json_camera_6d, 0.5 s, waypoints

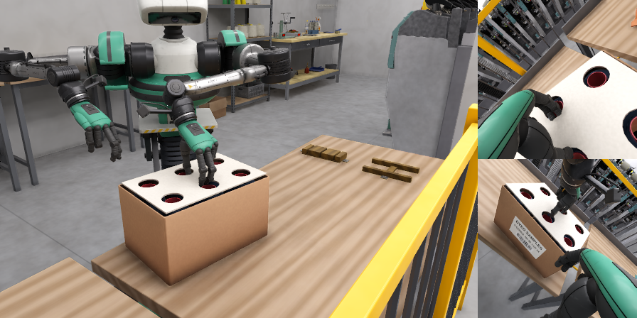R -367 -20 1051, -2 93 37, 84 21 -50, 84, tips 15 -3 124, 24 96 126, 6 96 126, -10 40 66, -21 39 59. L -107 44 987, 0 93 38, -68 -28 68, 49, tips 15 -11 124, 23 -76 125, 6 -76 125, -10 -43 56, -22 -42 51. Base. Camera 597, 0 -93 -37
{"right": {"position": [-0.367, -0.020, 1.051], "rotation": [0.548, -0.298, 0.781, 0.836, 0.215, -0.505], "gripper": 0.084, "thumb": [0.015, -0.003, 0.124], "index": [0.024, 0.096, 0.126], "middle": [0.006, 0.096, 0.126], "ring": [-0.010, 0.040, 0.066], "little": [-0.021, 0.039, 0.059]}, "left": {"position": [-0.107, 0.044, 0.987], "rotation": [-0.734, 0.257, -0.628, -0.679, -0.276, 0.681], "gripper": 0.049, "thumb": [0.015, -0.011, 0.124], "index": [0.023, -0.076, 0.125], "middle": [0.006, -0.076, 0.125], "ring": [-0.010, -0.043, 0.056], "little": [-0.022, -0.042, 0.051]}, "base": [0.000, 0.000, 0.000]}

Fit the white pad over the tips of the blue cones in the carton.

{"right": {"position": [-0.367, -0.020, 1.051], "rotation": [0.548, -0.298, 0.781, 0.836, 0.215, -0.505], "gripper": 0.084, "thumb": [0.015, -0.002, 0.125], "index": [0.024, 0.096, 0.126], "middle": [0.006, 0.096, 0.126], "ring": [-0.010, 0.040, 0.066], "little": [-0.021, 0.039, 0.059]}, "left": {"position": [-0.109, 0.043, 0.987], "rotation": [-0.740, 0.247, -0.625, -0.672, -0.275, 0.687], "gripper": 0.050, "thumb": [0.015, -0.010, 0.124], "index": [0.023, -0.077, 0.125], "middle": [0.006, -0.077, 0.125], "ring": [-0.010, -0.042, 0.056], "little": [-0.021, -0.041, 0.052]}, "base": [0.000, 0.000, 0.000]}
